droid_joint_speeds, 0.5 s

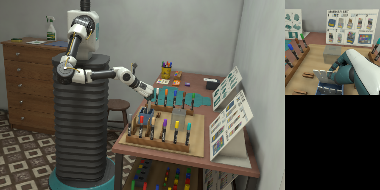R joints -15 48 119 45 -43 52, 437 -310 185, 21 58 -79, 95 -32 2, 0, tips 15 41 125, 16 55 126, 6 44 69, -10 41 62, -21 39 56. Torso joints 455. Base. Camera 411 -1879 731, -1 95 -32, 100 3 7

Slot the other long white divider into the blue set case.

[-0.03, 0.03, -0.09, 0.17, 0.14, -0.09, 1.00, 0.000, 0.000, 0.000, 0.000, 0.000, 0.000, 0.000, 0.000, 0.000, 0.000, 0.000, 0.000, 0.000, 0.000, 0.000, 0.000, 0.000, 0.000, 0.000]
